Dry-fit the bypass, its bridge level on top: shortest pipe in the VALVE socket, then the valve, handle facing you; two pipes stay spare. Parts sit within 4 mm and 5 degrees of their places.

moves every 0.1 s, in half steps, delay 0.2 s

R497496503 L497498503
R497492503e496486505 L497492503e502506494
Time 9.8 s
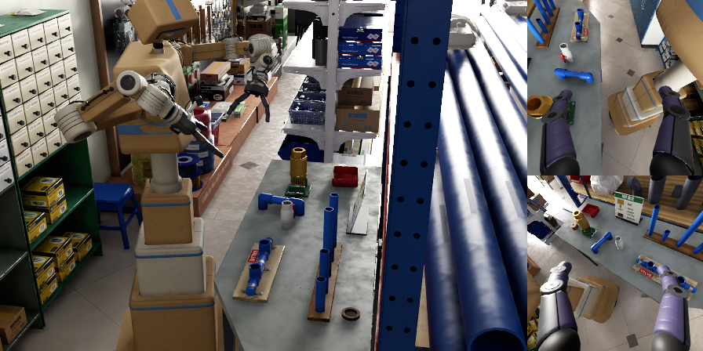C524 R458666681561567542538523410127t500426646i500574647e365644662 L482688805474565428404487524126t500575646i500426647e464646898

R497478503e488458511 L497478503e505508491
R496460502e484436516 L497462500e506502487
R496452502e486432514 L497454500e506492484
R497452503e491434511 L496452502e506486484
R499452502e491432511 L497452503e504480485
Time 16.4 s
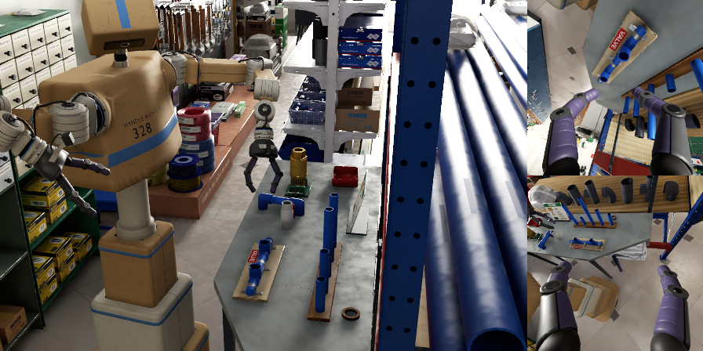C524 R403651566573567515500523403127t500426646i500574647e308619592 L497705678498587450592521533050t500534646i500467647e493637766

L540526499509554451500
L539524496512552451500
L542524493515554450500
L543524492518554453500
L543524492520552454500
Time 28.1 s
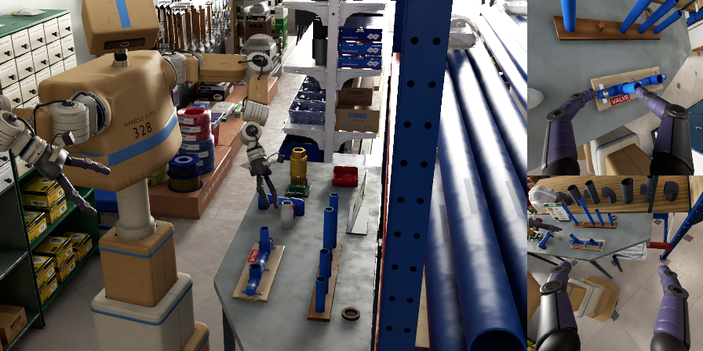C524 R403651566573567515500523403127t500426646i500574647e308618591 L503721688524580446469453417059t500538646i500463646e490635774

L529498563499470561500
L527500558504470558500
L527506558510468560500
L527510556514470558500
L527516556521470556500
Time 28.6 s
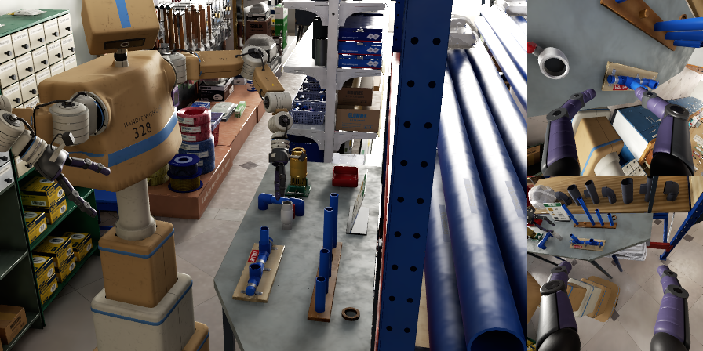C524 R403651566573567515500523403127t500426646i500574647e308618591 L510721704495584446520448417059t500538646i500463646e487633782

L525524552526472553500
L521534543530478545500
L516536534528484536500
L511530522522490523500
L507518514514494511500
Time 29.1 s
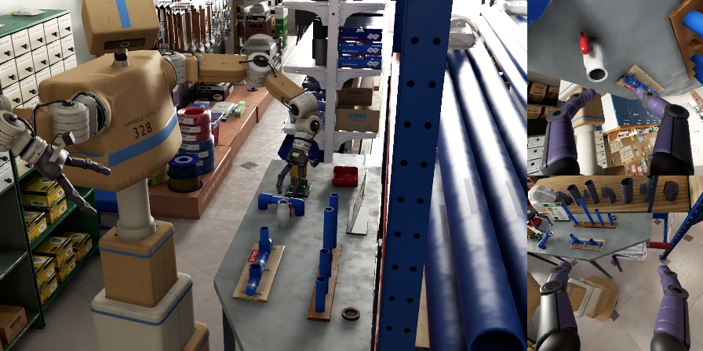C524 R404651566573567515500522403127t500426646i500574647e308618592 L516727718466584457560483421059t500538646i500463646e493636765

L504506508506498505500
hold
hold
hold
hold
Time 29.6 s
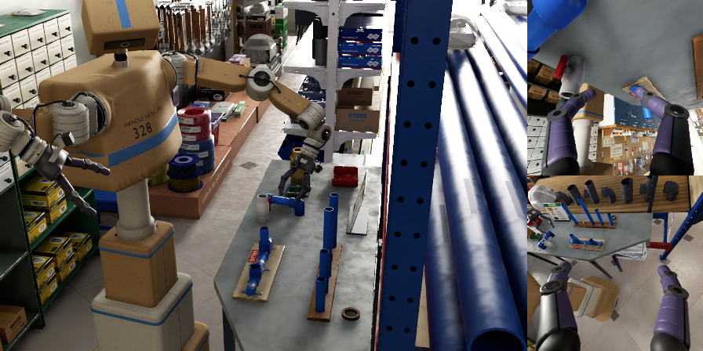C524 R403651566573567515500523403127t500426646i500574647e308619592 L518731721458583464565500424059t500538646i500463646e494643750

L497498500
L489494504498500499500
L475488511491502498500
L452482520483500499500
L424478533477494499500
L419482545482498503500
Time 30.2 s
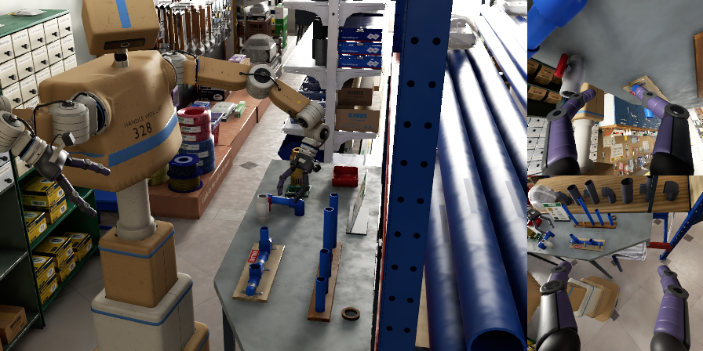C524 R403651566573567515500523403127t500426646i500574647e308618592 L516731721458583462564497424059t500538646i500463646e494641755

L433500556498510512500
L455518548510516516500
L475520531512516510500
L486512514509510505500
L494504508
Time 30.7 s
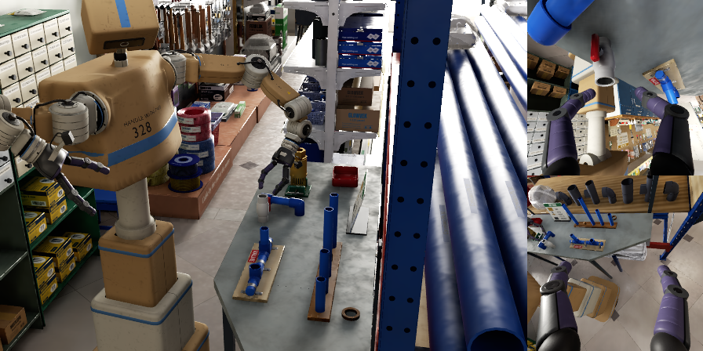C524 R403651567573567515500522403127t500426646i500574647e308618591 L499730732452577458562495422059t500538646i500463646e490639775

L495500506
hold
hold
hold
hold
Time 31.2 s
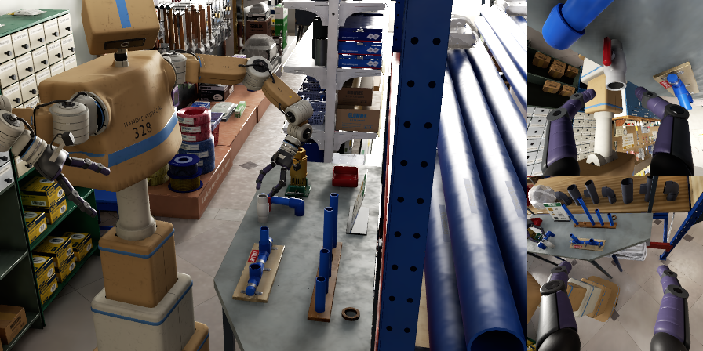C524 R403651567573567515500523403127t500426646i500574647e308618592 L497732734449578463558500419059t500538646i500463646e490639773

L498498499
L498498499
hold
hold
L494514498t500495500i500505500
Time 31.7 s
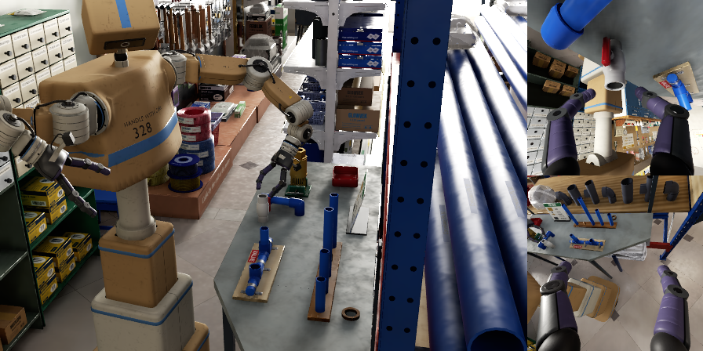C524 R403651566573567515500523403127t500426646i500574647e308618592 L498732734449578463558500419059t500538646i500463646e490639772

L491530495
L489534494t500495500i500505500
L490526497501500498500t500495500i500505500
L494514498t500496500i500505500
Lt500495500i500505500
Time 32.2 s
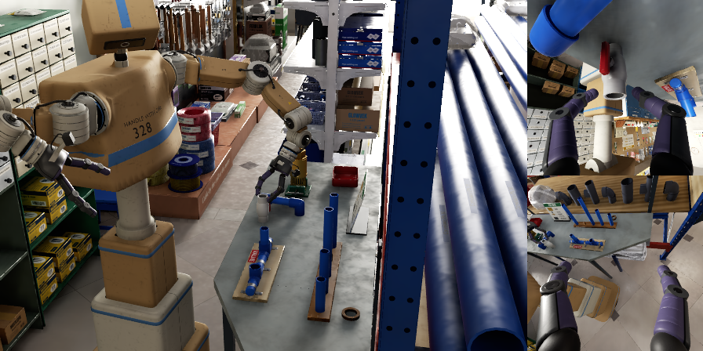C524 R403651566573567515500523403127t500426646i500574647e308618592 L496737733449578463558500419049t500533646i500467646e490643771

L499498502t500495500i500505500
Li500505500
Lt500496500i500505500
L499498502t500496500i500505500
Lt500496500i500500501
Lt500497499i500507498
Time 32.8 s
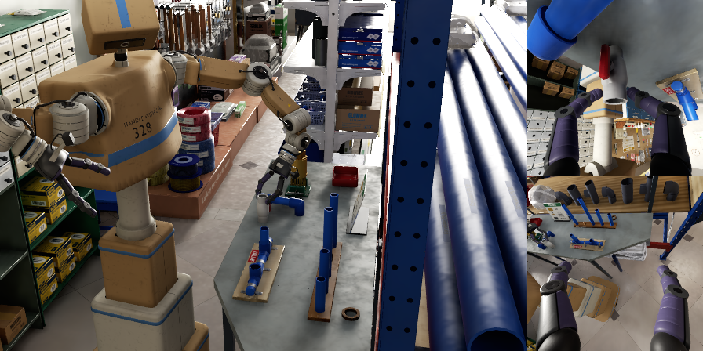C524 R403651566573567515500523403127t500426646i500574647e308618592 L496739733449578464558500419034t500525646i500475647e490644770

Lt500490497i500518494
Lt500483493i500529488
Lt500481493i500528488
Lt500480492i500528488
L499494502t500477490i500532485
L499482502t500471486i500540478
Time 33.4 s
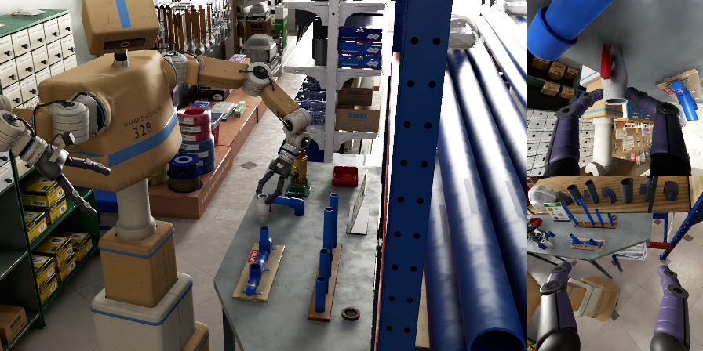C524 R403651566573567515500523403127t500426646i500574647e308618592 L496739733449578464558500419029t500523646i500478646e490644770

L499464502t500470486i500542477
L497434500
L493406499500496500500
L476394498500482500500e471438582
L455394492500464500500e441452612
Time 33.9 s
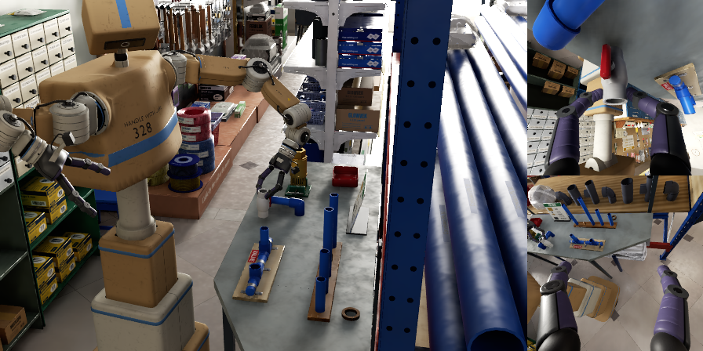C524 R404651566573567515500523403127t500426646i500574647e308618592 L496732733450578464558500419028t500522645i500478646e490639774

L448406475499452502500e429474608
L452418461499446502500
L460432441499442502500
L469444425499442502500
L477454408497440503500
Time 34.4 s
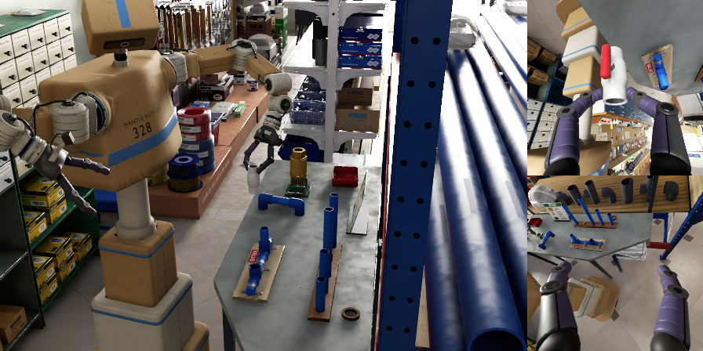C524 R403651567573567515500523403127t500426646i500574647e308619592 L487707727465579450581500442028t500522645i500478646e476629799

L483460401496442502500
L491466394497442500500
Re499500502 L497470391499440502500e564486426
L502472393499440502500e574478395
L507474400499442502500e573470371
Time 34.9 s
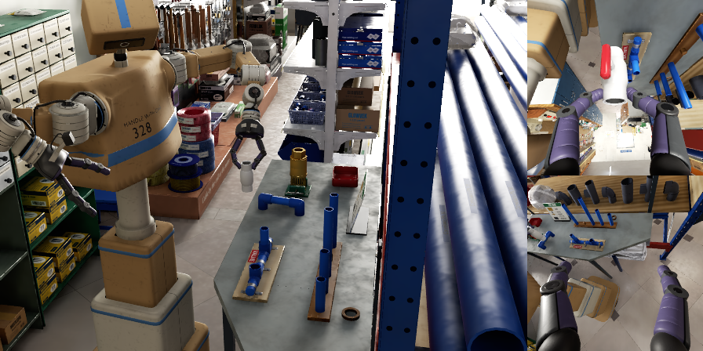C524 R403651567573567515500522403127t500426646i500574647e308618591 L483696704494579439599499490028t500522645i500478646e476629799

L506480417499442502500e562458352
L505488434498440499500e544444334
L506498445498440499500
L513510453500440500500
L522528458500440500500e481466329
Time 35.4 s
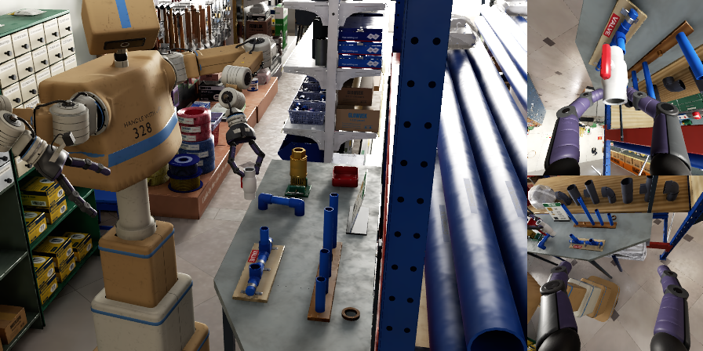C524 R404651566573567515500523403127t500426646i500574647e308618591 L485691680525579444591500541028t500522645i500478646e493620765

L528546463498442499500e464482339
L530560470500448497500e457496361
L529562480498456496500e461518393
L522548489498470496500e473530432
L512532495498482499500e485528462
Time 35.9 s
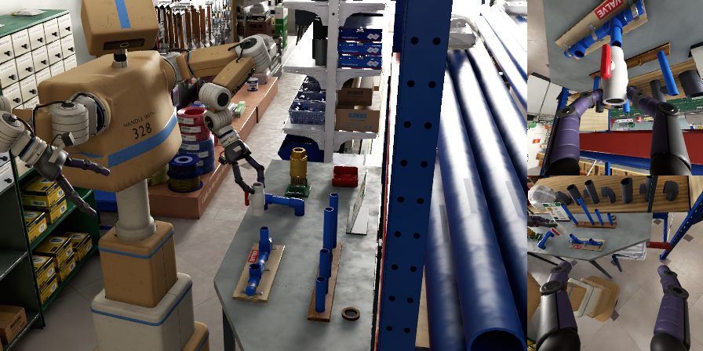C524 R403651566573567515499523403127t500426646i500574647e308618592 L492700669550578462560500580028t500522645i500478646e488613723

L506514499500490500500
hold
L499498504
hold
hold
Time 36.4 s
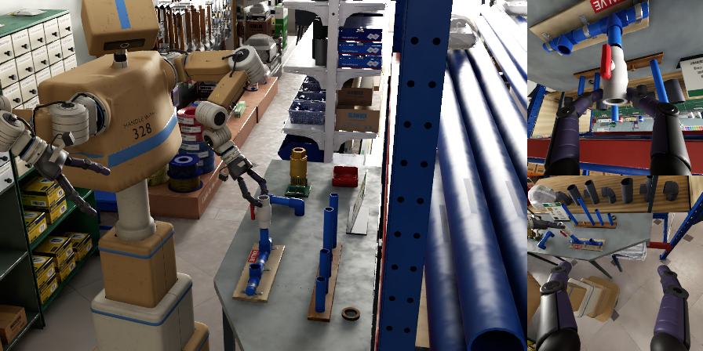C524 R403651566573567515500522403127t500426646i500574647e308619592 L495708666557577470547500588028t500522645i500478646e484617714

hold
L501498506
hold
hold
hold
L499500504502500501500
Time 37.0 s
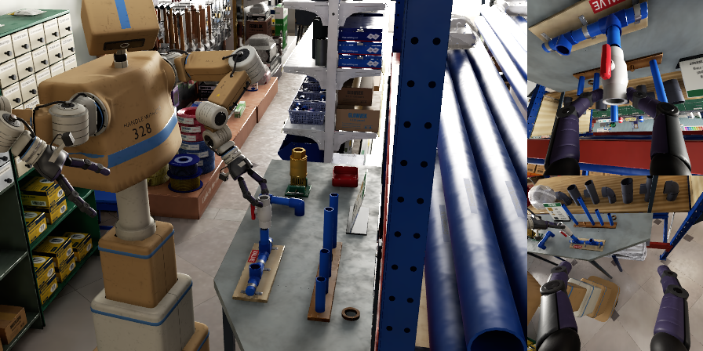C524 R403651566573567515500523403127t500426646i500574647e308619592 L496708667557577470547500588028t500522645i500478646e484617714

L501504506502500504500
L502508504502500507500
L500508503
L499508504
L497508503
L497508503
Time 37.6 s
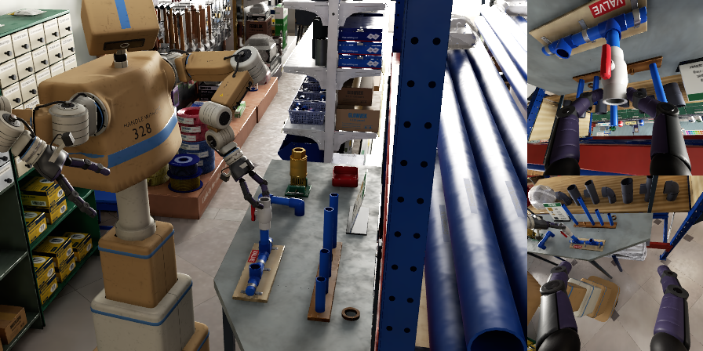C524 R403651566573567515500523403127t500426646i500574647e308619592 L496710667554579472547500588028t500522645i500478646e486618716

L497508503
L500508503
L500508503
L499508504
L499508504
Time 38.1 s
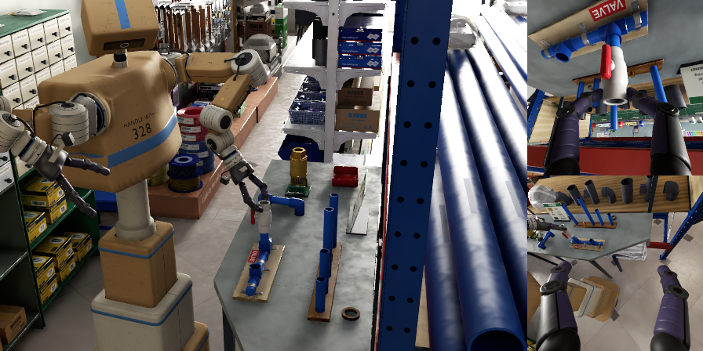C524 R403651566573567515500523403127t500426646i500574647e308619592 L496713667554579471547500588028t500522645i500478646e486621716

L499508504
L499508504
L497508503
L499506502
hold
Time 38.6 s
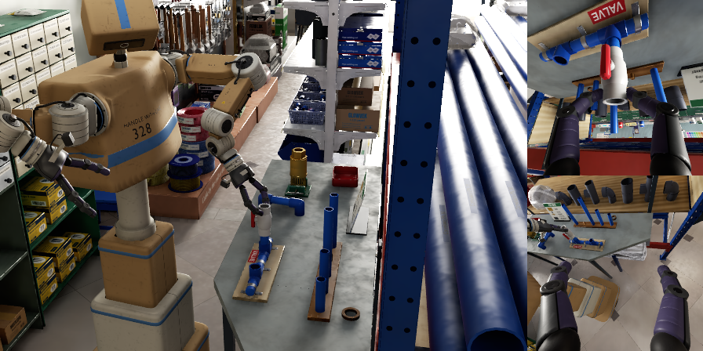C524 R403651566573567515500523403127t500426646i500574647e308619592 L496716667554579471547500588028t500522645i500478646e486623716

L499496504
hold
hold
hold
hold
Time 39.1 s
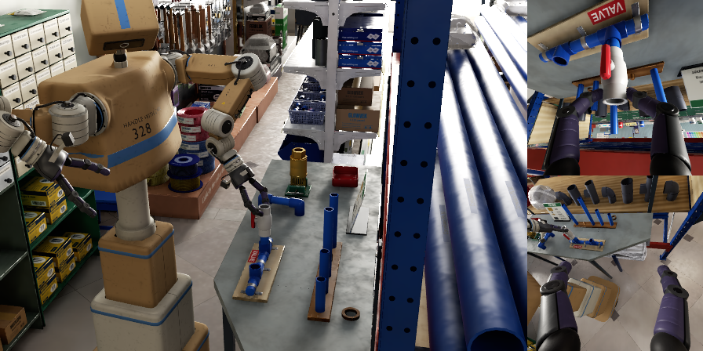C524 R403651566573567515500523403127t500426646i500574647e308619592 L496716667554579471547500588028t500522645i500478646e486624716

L499498502
R502498504504504501500t500512500i500488500 Lt500485494i500524491
R509502505509510505500e506516477 L499500502t500499500i500501500
R520508504521522509500t500511500i500489500e515532453 Lt500502500i500498500
R532514503533536514500t500507499i500490499e524528442 Lt500504500i500496500
R539518503542546519500t500506500i500489500e529504443 Lt500509500i500491500
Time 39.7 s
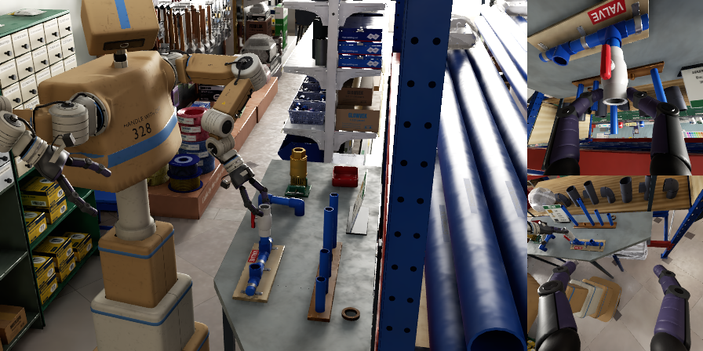C524 R404652566572567515496526403113t500435647i500564647e308620590 L496716667554579471547500588030t500523645i500477646e486624715

R540518505546550520500t500505500i500489500e533486447 L499498504t500511500i500490500
R541518507547550521500t500506500i500488500e535476448 L499492504t500507500i500493500
R542518506549552522500t500507500i500489500e543468448 L497484503
R543520504549552522500t500508500i500489500 L497474503
R546522504550554521500t500508500i500488500 L497460503t500500501
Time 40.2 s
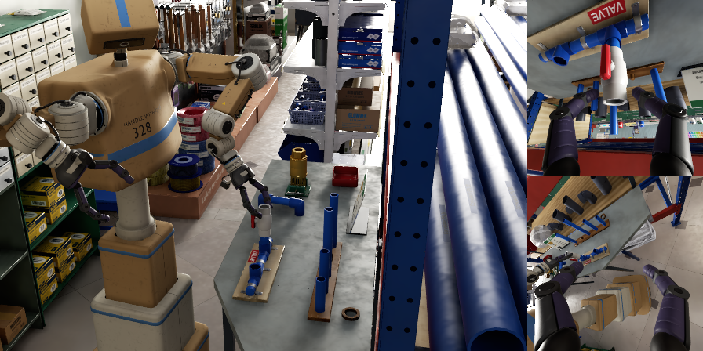C524 R414657566566573514456554428089t500444646i500549647e316620576 L496716667554579471547500588051t500534645i500467646e486623715

R552526506549554519500t500508500i500490500 L501456508
R556528507546554520500t500508500i500495500 L503456518
R563530508546554520500t500508500i500497500 L507462532499502502500
R569534510547554518500t500510500 L511472543
R572538513547554518500t500508499i500484497 L513482550
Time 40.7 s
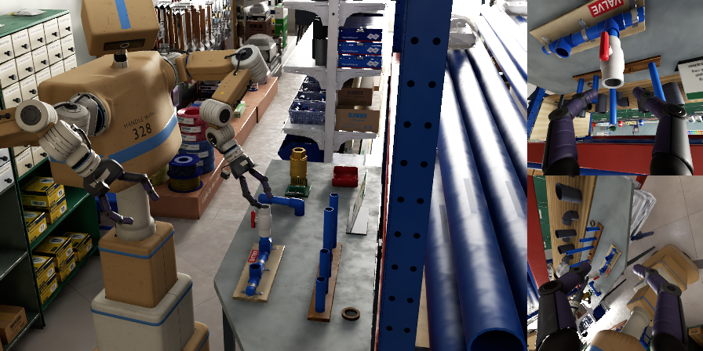C524 R427664567559579518423561484062t500457646i500534647e331617561 L496707669554579471547500588052t500535646i500466646e486617718

R575540513547556518500t500504500i500499500 L512490551
R575540513546556520500t500501500 L509494552e513490547
R574540514544556518500i500507501 L509498552e512494546
R574540514544558518500 L510500554e512498551
R570538516544556518500 L508504553502500501500
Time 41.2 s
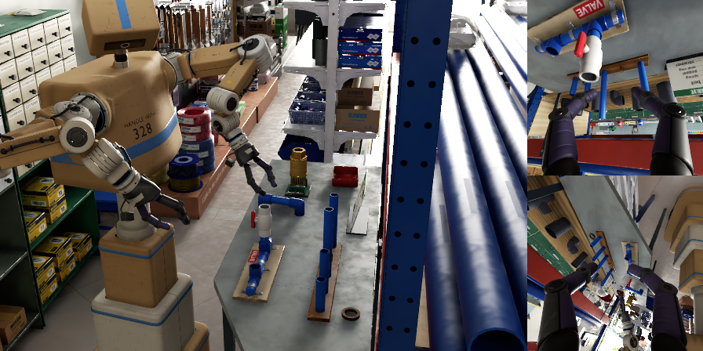C524 R446675570555580525421540546047t500466646i500529646e354625548 L499703680553580470548501588052t500535646i500466646e490613731

R568536518546556517500 L508504553
R566536518543556517500 L506506552
R566536518544558518500 L505506553501498498500
R563534518544556518500 L504508552
R562534520544556518500e558532509 L504510552504498498500
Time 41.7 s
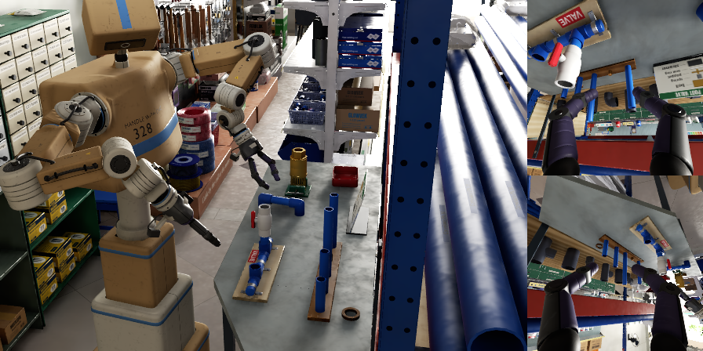C524 R466686573555578530453500588050t500466646i500533647e374636545 L502705694552580471548501588052t500535646i500466646e493614745

R563536521544558518500 L504512552
R563534521543558517500 L503514547503496497500e499532551
R562534522546558517500 L501514543e501536550
R559534523546556517500 L500510531
R557532521546556517500 L499504520501498498500
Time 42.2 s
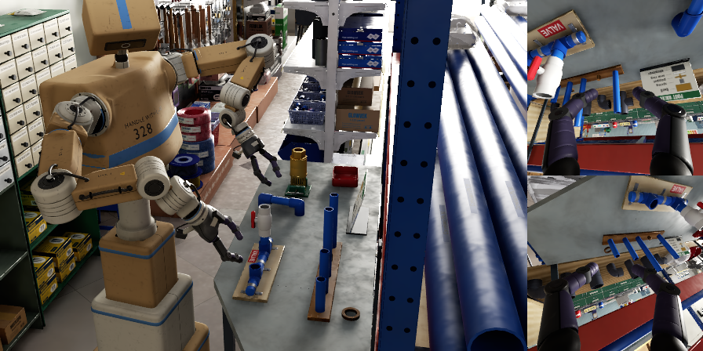C524 R483696578557575532504458591051t500466646i500533647e389645547 L504708706554580474546498589052t500535646i500466646e494618758

R555532522544556518500 L498502512
R555532522547556518500
R552530522546554517500 L497498503
R549530522544554516500
R547528521544556516500
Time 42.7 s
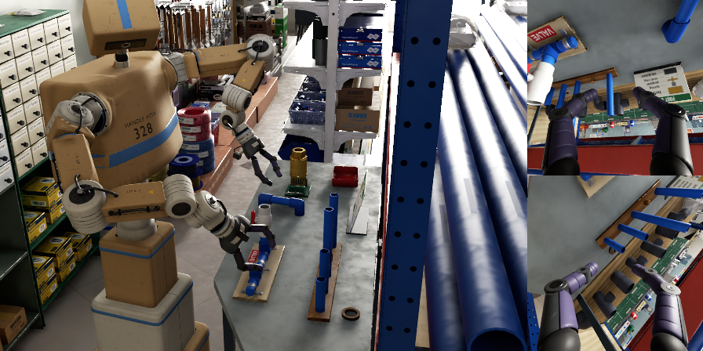C524 R498706583561572533552432552051t500466646i500533647e401655554 L504710711555579475545497589052t500535646i500466646e493622763

R547526521547556515500
R545528521548556514500
R542528522548556514500
R540526520547556515500
R540524520547556515500
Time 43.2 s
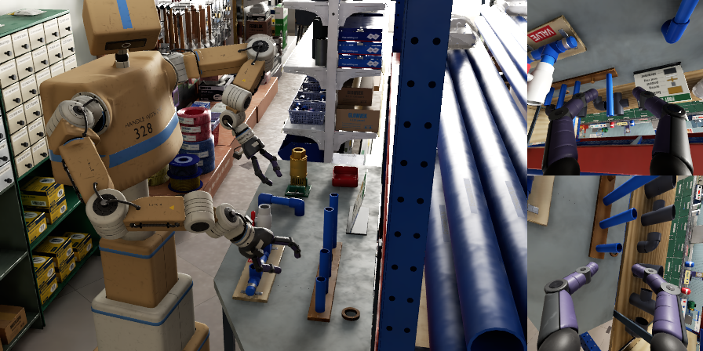C524 R512714589567568531573432490051t500466646i500533647e410665563 L504710711555579475545497589052t500535646i500466646e493622763

R538524521547554513500
R533524520546554510500
R530524517548556511500
R529522516547556513500
R526520516544552510500
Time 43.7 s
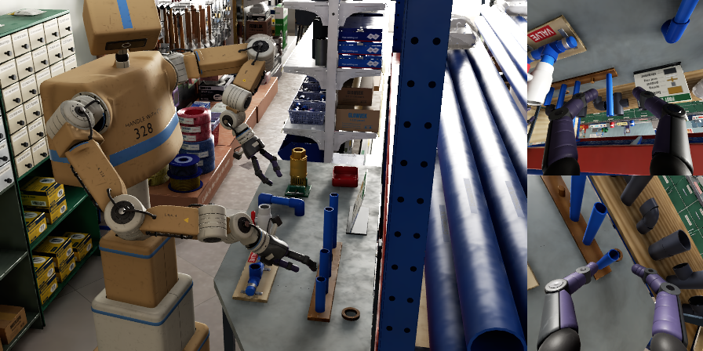C524 R522722594572565525560459431051t500466646i500533647e416673575 L504710711555579475545497589052t500535646i500466646e493622763

R521518512539546509500
R515512510528534507500
R511506506517522504500
R505502504509512502500
R499500502504506501500
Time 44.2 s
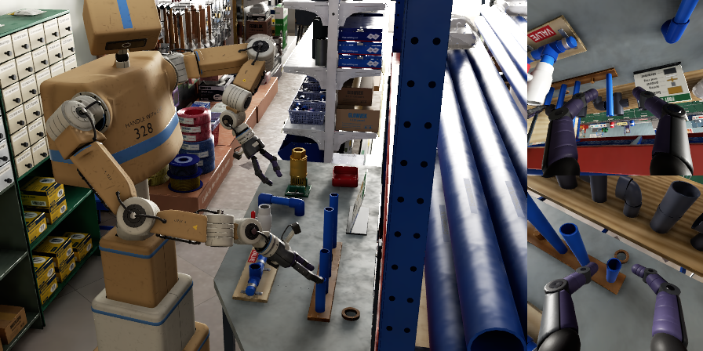C524 R529728597575564517527495404051t500466646i500533647e420678586 L504710711555579475545497589052t500535646i500466646e493622763

hold
hold
hold
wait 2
R494492501 L493496496
hold
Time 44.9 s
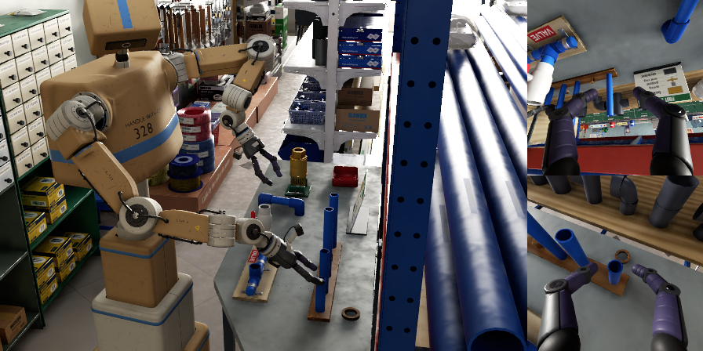C524 R530728597575564516521500402051t500466646i500533647e421678588 L504710711555579475545497589052t500535646i500466646e493622763

hold
hold
hold
R500514500t500505500i500495500
R504532501
R507536501t500505500i500495500
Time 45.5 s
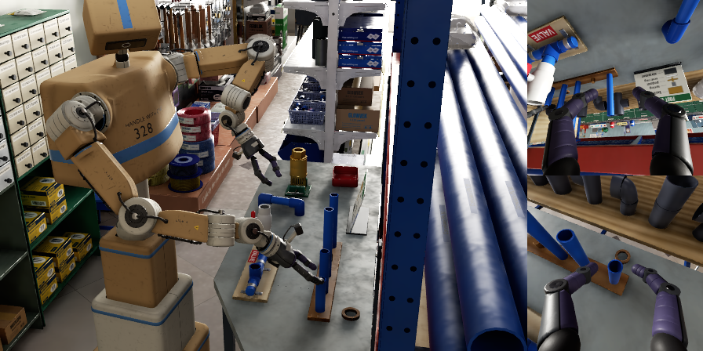C524 R530728597575564516521500402051t500466646i500533647e420678588 L504710711555579475545497589052t500535646i500466646e493621762

R507526501t500505500i500495500
R503514503t500505500i500495500 L496496499
Rt500505500i500495500
Rt500505500i500495500
R496496499t500505500i500495500
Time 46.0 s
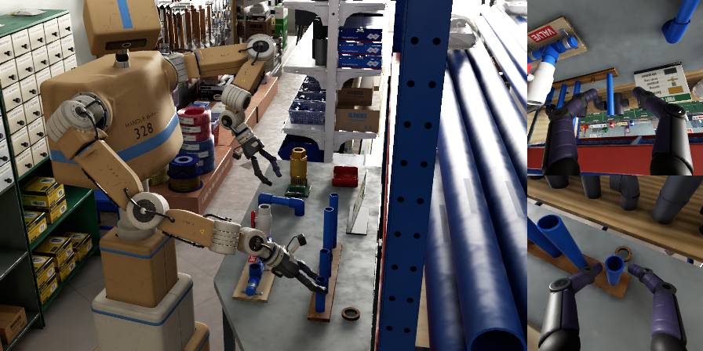C524 R532736597575564516521500402036t500474646i500526647e425677591 L504710711555579475545497589052t500535646i500466646e493621762

Rt500505500i500495500
Rt500505500i500495500
Rt500503499i500495499
Rt500510496i500484494
Rt500517492i500474488
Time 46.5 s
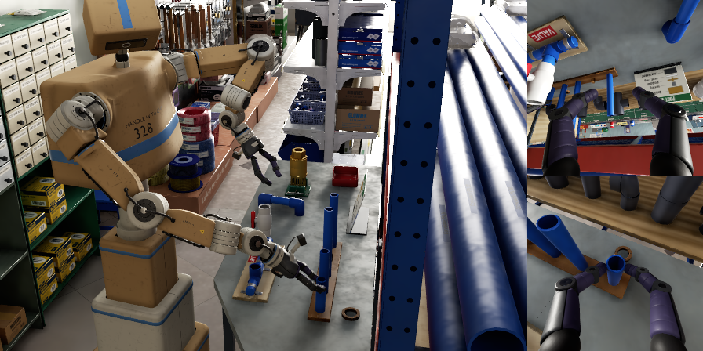C524 R532736597575564516521500402024t500480646i500521647e425676591 L504710711555579475545497589052t500535646i500466646e493621762

Rt500519491i500471486
Rt500519492
hold
Rt500514495i500478491
Rt500505499i500492498
Rt500499500i500501500
